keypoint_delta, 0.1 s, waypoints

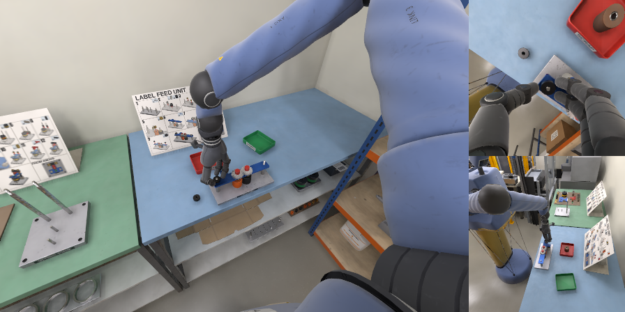R -72 566 465, 0 100 -1, 49 0 87, 29, tips 0 -27 176, 15 25 178, -15 26 178. Base. Camera 673, 0 70 72, 100 0 0

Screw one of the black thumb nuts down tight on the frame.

R500501499506501510497501492t500505500i500495500m500495500 B500500500
